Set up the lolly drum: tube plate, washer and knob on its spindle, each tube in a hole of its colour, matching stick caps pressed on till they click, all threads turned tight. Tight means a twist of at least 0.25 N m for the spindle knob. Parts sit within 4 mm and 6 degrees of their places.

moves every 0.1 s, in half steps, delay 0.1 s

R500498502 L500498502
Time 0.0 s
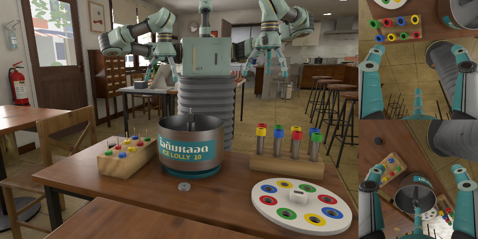C515 R481523510500600500600500506142t500418647i571541647m429541647e418485530 L580516481500600500400500494142t500582647i571459647m429459647e632467529

B503502497
B510507489
B521513478
B531519468
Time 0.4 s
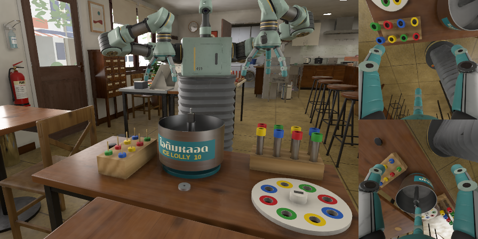C515 R480522509500600500600500504142t500418647i571541647m429541647e418485530 L579515478500600500400500496142t500582647i571459647m429459647e632467525

L507504493 B539523460
B545527454
B549529450
R499496506 B549529449
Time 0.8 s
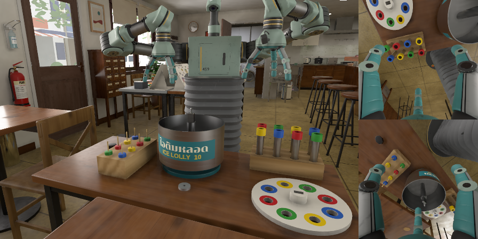C515 R480523498500600500600500492142t500418647i571541647m429541647e420485528 L574517455500600500400500508142t500582647i571459647m429459647e631468499

B547527452
B543525456
B536521463
B527516472
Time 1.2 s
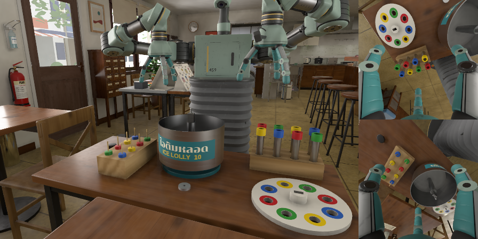C515 R477523487500600500598500478142t500418647i571541647m429541647e421485525 L564516432500600500402500522142t500582647i571459647m429459647e627467467

B517510483
B507504493
hold
hold
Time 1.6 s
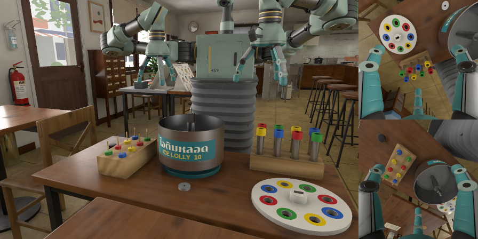C515 R476523484500600500596500474142t500418647i571541647m429541647e422485524 L560516425500600500404500526142t500582647i571459647m429459647e624467454

hold
hold
hold
hold
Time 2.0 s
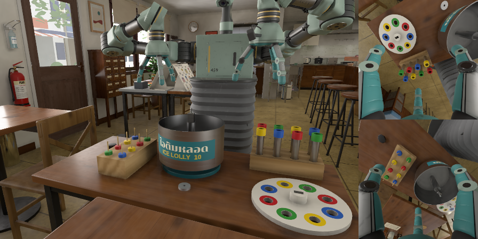C515 R475523485500600500596500474142t500418647i571541647m429541647e422485524 L560516426500600500404500526142t500582647i571459647m429459647e624467454

hold
hold
hold
hold
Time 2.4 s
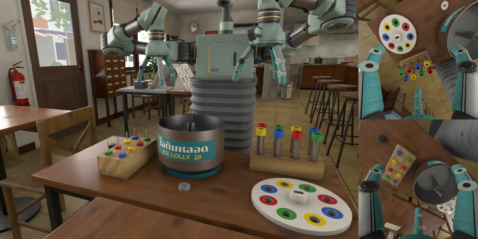C515 R476523485500600500596500474142t500418647i571541647m429541647e422485524 L560516426500600500404500526142t500582647i571459647m429459647e624467454

hold
R485498511t500505500i496498500m504498500 L509518491t500495500i495503500m505503500
R465498525t500512500i490494500m510494500 L519542480t500488500i489506500m511506500
R436496542i490494500m510494500 L534576465t500488500i490506500m510506500
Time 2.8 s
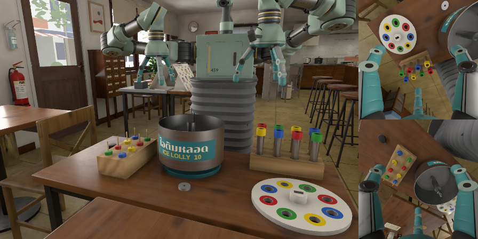C515 R474523485500600500597500474142t500421647i568540647m432540647e422485525 L560518425500600500404500526142t500579647i568461647m432461647e624468454

R415496554t500510499i491495499m509495499 L546602451t500490500i491505500m509505500
R407498560t500506500i491495500m509495500 L554624440t500494500i490506500m510506500
R408498559t500505500i490495500m510494500 L558636434t500495500i490506500m510506500
R424498550t500505500i490494500m510494500 L560642433t500495500i491506500m510506500
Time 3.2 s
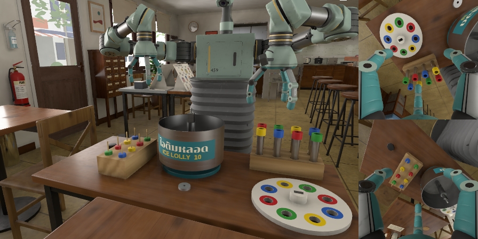C515 R461523493500600500596500474115t500434647i556532647m444532647e415485539 L567534416500600500404500526113t500566647i555468647m445468647e628477452

R444498537t500506500i496498500m504498500 L558646434t500494500i496502500m504502500
R468498521t500508500i496498500m504498500 L557648437t500493500i496502500m504502500
R485498511t500508500i497498500 L554650440t500492500
Rt500505500i488493499m512493499 L546644451t500495500i488507499m512507499
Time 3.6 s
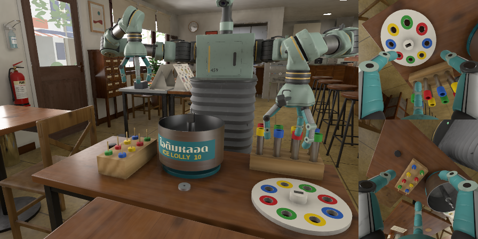C515 R451523499500600500596500474099t500441647i549529647m451528647e412486552 L576559405500600501404500526098t500559647i549472647m452472647e630491451

Rt500499500i499499500m502499500 L534634465t500501500i499501500m501501500
Rt500499500i499499500m501499500 L519610480t500500499i499501500m501501500
Rt500502500i504502500m496502500 L512582492t500498500i504497500m495497500
L504546498t500497500
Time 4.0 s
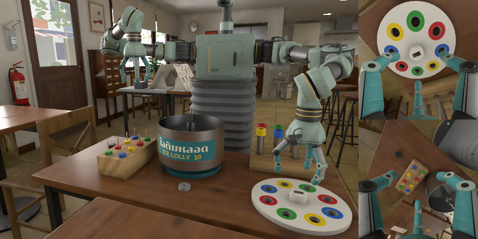C515 R451523499500600500597500474091t500443647i545526647m456526647e412486553 L582580399500600501404500526090t500556647i545474647m456474647e627504451

Ri502501500m498501500 L503520501
hold
Li501500500
hold
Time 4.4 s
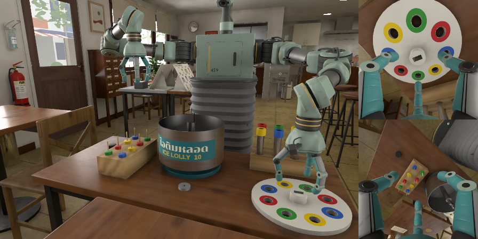C515 R451523499500600500596500474092t500446647i546527647m454527647e412486553 L582585399500600500404500526092t500554647i546473647m453473647e626508451

hold
hold
R503496503
R503494503 L502496505
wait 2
R503496503
L501496502
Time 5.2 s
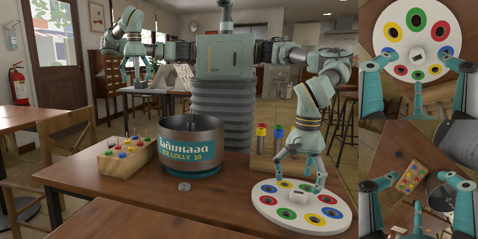C515 R451522499500600500596500474092t500446647i546527647m454527647e412486553 L582585399500600500404500526092t500554647i546473647m453473647e627508451

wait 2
L500522496t500492500i493504500m507504500
L498546490t500488500i490506500m510506500
L498564492t500488500i490506500m510506500
L499562494t500488500i490506500m510506500
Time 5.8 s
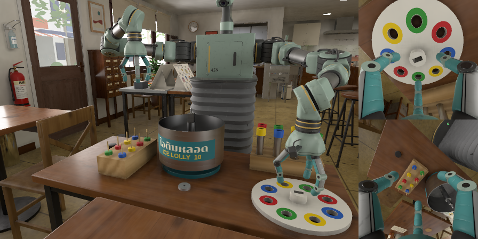C515 R451522500500600500596500474092t500446647i546527647m454527647e412486553 L582588398500600500404500526081t500548647i542476647m458476647e625510451

L502542499t500495499i494504499m506504499
Lt500484496i479512494m521512494
L502504504t500498500i498501500m502501500
Lt500487497i485508496m515508496
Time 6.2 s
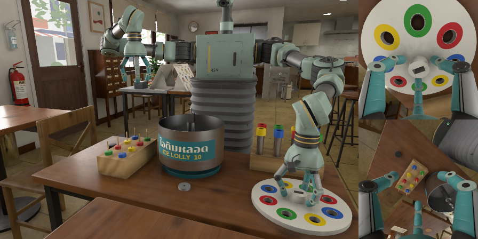C515 R451522499500600500596500474092t500446647i546527647m454527647e412486553 L581596397500600500404500526055t500536646i530483645m469483645e621515452

Lt500505502i508495503m493496503
Lt500505501i506496502
Lt500498500i495503500m504502500
Lt500480493i475514489m524514489
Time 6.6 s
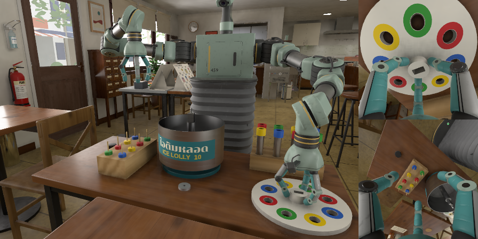C515 R451522499500600500596500474092t500446647i546527647m454527647e412486553 L581596397500600500404500526049t500533646i528484646m472484646e621515452

Lt500467485i461523476m539522476
Lt500501501i499501500m501500500
L501496502t500489496i484510492m516509493
Lt500476489i470518481m530517482
Lt500468483i462522471m538522472
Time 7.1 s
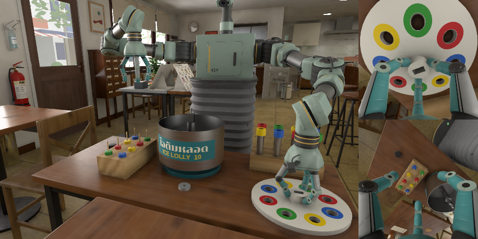C515 R451522499500600500596500474092t500446647i546527647m454527647e412486553 L582596397500600500403500526037t500528645i522487645m478487645e622515452

Li463522472m537521473
L501486502
L501466502
L501434502t500470484
L499400503e517452494
L496372506
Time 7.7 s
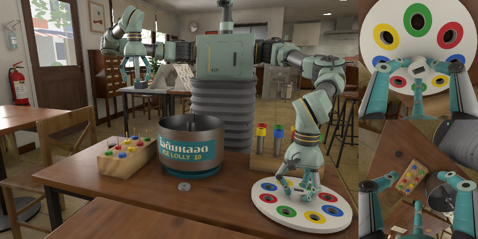C515 R451522499500600500596500474092t500446647i546527647m454527647e412486553 L581593397500600500404500526036t500527645i522487645m478487645e623513451

L492356510
L485348516
R501498502 L480348523
L468352532
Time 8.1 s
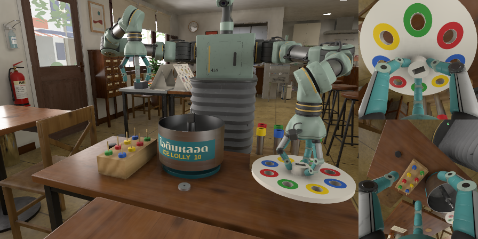C515 R451522499500600500596500474092t500446647i546527647m454527647e412486553 L580572398500600500404500526036t500527645i522487645m478487645e627501451

L457356541
L445366554
L434376563
L423392572
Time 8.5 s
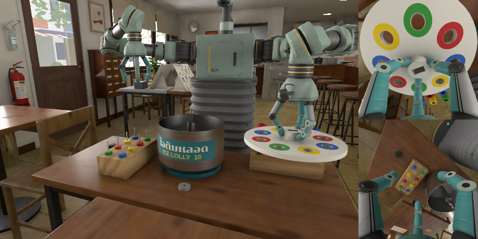C515 R451522499500600500596500474092t500446647i546527647m454527647e412486553 L574549404500600500404500526036t500527645i522487645m478487645e627487451

L412410582
L403430591i464523473
L396448596
L394464599
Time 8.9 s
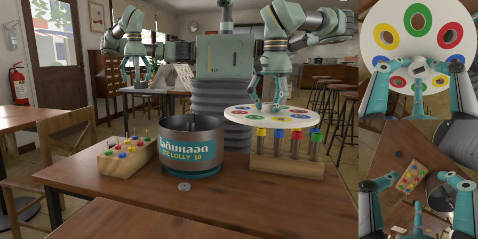C515 R451522499500600500596500474092t500446647i546527647m454527647e412486553 L560534416500600500404500526036t500527645i522487645m479487645e621478451

L392476600e420500493
L393486602e413508493
L391492603e406510497
L391496603
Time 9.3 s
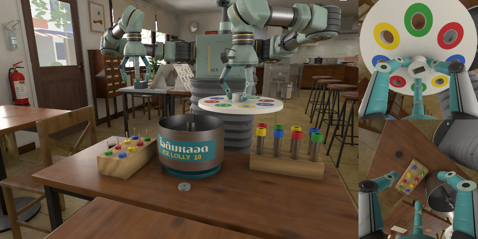C515 R451522499500600500596500474092t500446647i546527647m454527647e412486553 L541530432500600500404500526036t500527645i522487645m479487645e610476450

L391498603
L394498599
L400500594
L414502581
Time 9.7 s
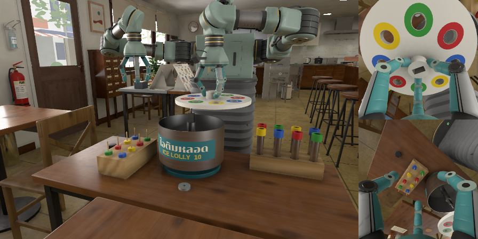C515 R451522499500600500596500474092t500446647i546527647m454527647e412486553 L523531448501600500404501526036t500527645i522487645m479487645e593477451

L431504567
L452506548
L469510534
L485516520
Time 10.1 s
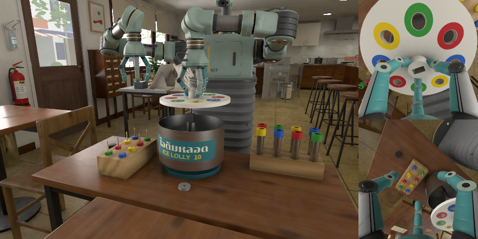C515 R451522499500600500596500474092t500446647i546527647m454527647e412486553 L510532460501600500404500526036t500527645i522487645m479487645e580478453

L493520510
L500518504
L502510504
Lt500470483m535522474
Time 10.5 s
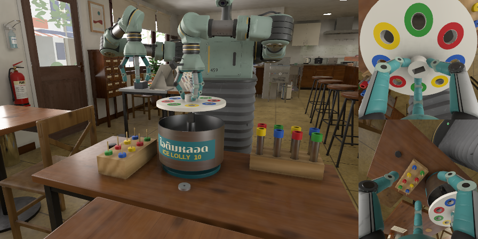C515 R451522499500600500596500474092t500446647i546527647m454527647e412486553 L507536462500600500404500526036t500527645i522487645m479487645e577481454

L503496503
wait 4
L504494500
hold
hold
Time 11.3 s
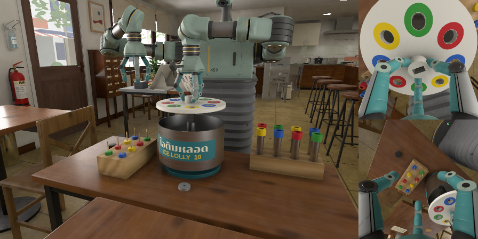C515 R451522499500600500596500474092t500446647i546527647m454527647e412486553 L507537462500600500404500526036t500527645i522487645m479487645e577482454

hold
hold
L503496503500498500500
L504498505
L505502506500496500500
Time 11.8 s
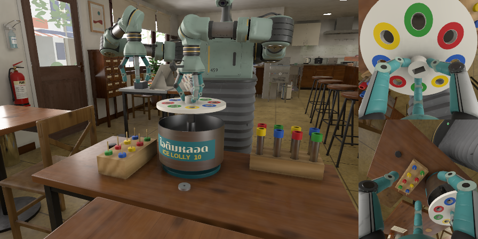C515 R451522499500600500596500474092t500446647i546527647m454527647e412486553 L508537462500600500403500526036t500527645i522487645m479487645e578482453

L505504506
L505506506
L502506505
L502508504
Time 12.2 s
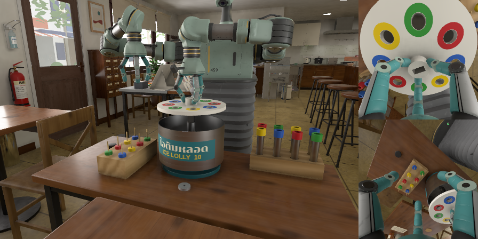C515 R451522499500600500596500474092t500446647i546527647m454527647e412486553 L508539463500600500403500524036t500527645i522487645m479487645e578483453

L502508504
L503508503
L503508503
L503508501
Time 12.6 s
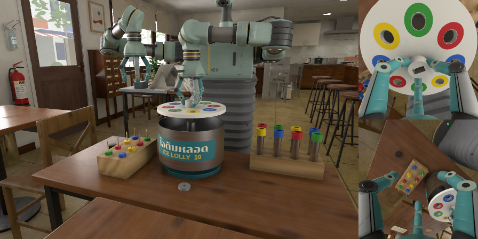C515 R451522499500600500596500474092t500446647i546527647m454527647e412486553 L508541463500600500403500524036t500527645i522487645m479487645e578484453

L503510501
L503510501
L503510503
L503508503
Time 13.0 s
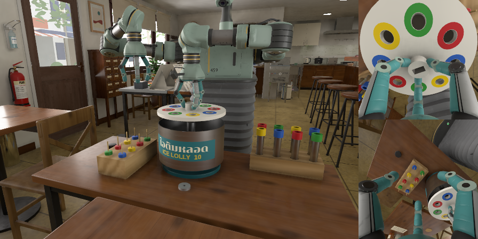C515 R451522499500600500596500474092t500446647i546527647m454527647e412486553 L508544463500600500403500524036t500527645i522487645m479487645e578486453

L503508503
L503508503e496520500
L503508501e496522500
L503508503e496520500
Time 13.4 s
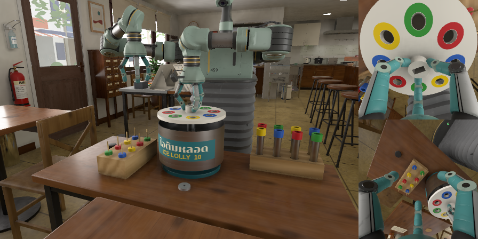C515 R451522499500600500596500474092t500446647i546527647m454527647e412486553 L508546463500600500403500524036t500527645i522487645m479487645e578488453

L503508501e500510500
L503508503
L503510503
L503508503
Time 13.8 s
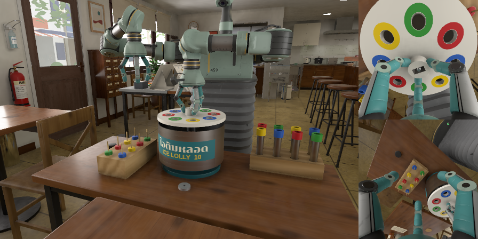C515 R451522499500600500596500474092t500446647i546527647m454527647e412486553 L508549463500600500403500524036t500527645i522487645m479487645e578491453

L503510503
L503510501
L503510501
L503508501
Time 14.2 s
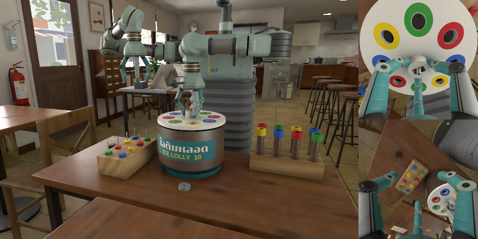C515 R451522499500600500596500474092t500446647i546527647m454527647e412486553 L508551463500600500403500524036t500527645i522487645m479487645e578492453

L503506503
L503502503
hold
hold
Rt500508500i493496500m507496500 Lt500484493i480513489m519513490
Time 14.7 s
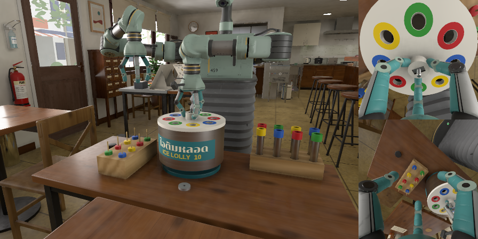C515 R451522499500600500596500474092t500446647i546527647m454527647e412486553 L508553463500600500403500524036t500527645i522487645m479487645e578494452

Rt500512500i490494500m510494500 L503496503t500500501i499500500m501500500
Rt500512500i490494500m510494500 L503492503t500501500i501499500m499499500
R505498498500498500500t500512500i490494500m510494500 L501486502t500502500i502499500m498499500
R516500482500492500500t500504499i495497499m505497499 L501468502t500503499i502499500m497498500
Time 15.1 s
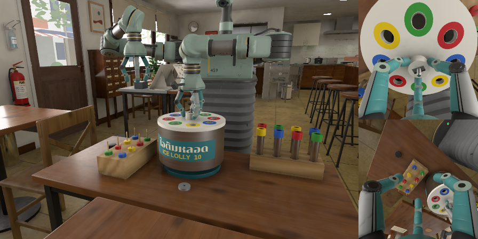C515 R451522499500600500596500474070t500458647i537522647m463521647e412486553 L508552463500600500403500524040t500530646i525486646m477486645e578493452

R527502459500480500500t500516496i480489494m520489494 L503446501t500505500i505497500m494496500
R548506427498466501500t500502500i498499500m502499500 L512420501t500506501i507496501m493496501
R562510399498454501500t500514497i484491495m516491495 L526404499t500504501i505497501
R576514377498446501500t500496502i506503503m494503503 L559402495t500502501
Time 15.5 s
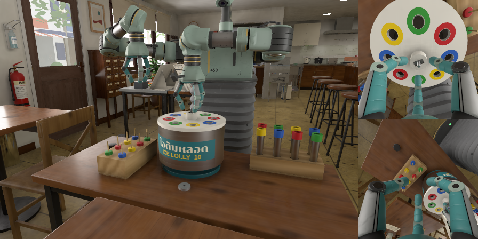C515 R456523492500600500599500486045t500468645i526515645m474515645e413485546 L509543463500600500403500524053t500535646i530483646m471483646e578488453

R584516365500440500500 L596414489
R588516361500438500500m492505503 L629436485m499500500e619466481
R590516360498436501500 L649456485
R588516361498436501500i501501500 L658476485500500500500
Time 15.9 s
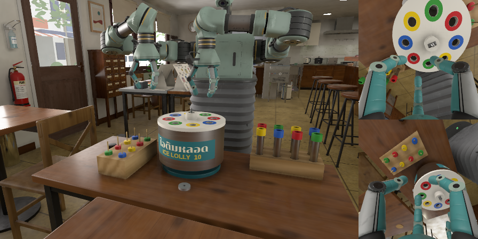C515 R469526469500600501598499519052t500466647i530517647m471517647e422484523 L524530461500600500403500524056t500536646i531482647m469482646e590478451

R585516360498436501500 L661488486
R585518360498436501500 L661496486
R584524361497434499500 L658498485
R581544369496434500500 L650504486
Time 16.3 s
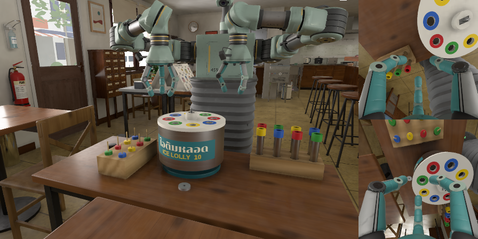C515 R483530446500600501585499553053t500465647i530517647m470517647e438481503 L550529458499600500403500525056t500536646i531482647m469482646e616477450

R574568378496434500500 L633506488
R563600397497436499500 L604512492
R549624416497438499500 L573512495e568518524
R535642438497452499500 L539510500
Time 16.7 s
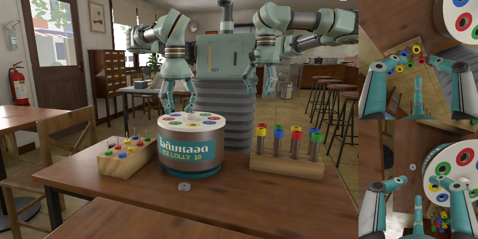C515 R495542426500600501559499581054t500465647i530517647m470518647e458485488 L571530456499600500403499524056t500536646i531482647m469482646e639478456

R523654454496466500500
R515660469
R509662481498492501500 L499498503
R507654490
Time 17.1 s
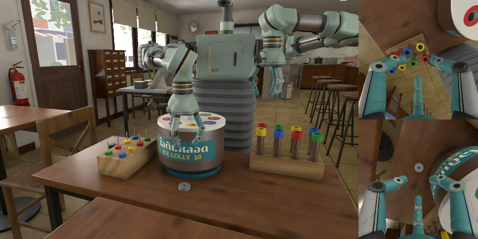C515 R500567418500600500543500590054t500465647i530518647m470518647e469499483 L574531455500600500403500524056t500536646i531482647m469482646e644480457

R503640497
R501612502
R500582504
R498546505
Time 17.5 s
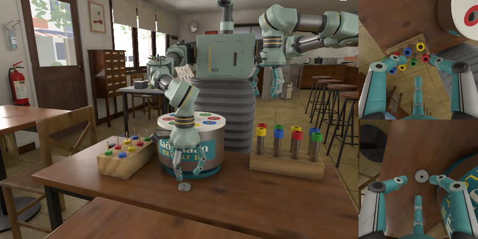C515 R500589417500600501542499591054t500465647i530518647m470518647e477514482 L575532455500600500403500524056t500536646i531482647m469482646e644480457

hold
hold
hold
hold
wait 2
